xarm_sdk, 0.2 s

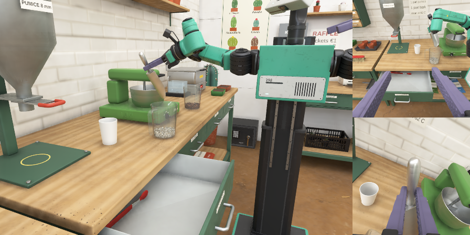R 244 -552 1169, -4 -92 -40, -95 -9 30, 16. L 382 79 1290, 7 -93 -35, -100 -8 3, 80. Camera 1154 -49 1246, -89 -37 -28, -38 92 0
right.set_servo_cartesian([244.5, -552.2, 1168.6, 143.2, -59.9, -51.8])
right.set_gripper_position(166)
left.set_servo_cartesian([382.0, 79.3, 1289.7, 175.6, -69.4, -81.0])
left.set_gripper_position(850)

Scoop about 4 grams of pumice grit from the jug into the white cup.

right.set_servo_cartesian([245.4, -551.8, 1168.8, 143.1, -59.9, -52.2])
right.set_gripper_position(0)
left.set_servo_cartesian([382.2, 79.6, 1289.6, 175.7, -69.4, -81.1])
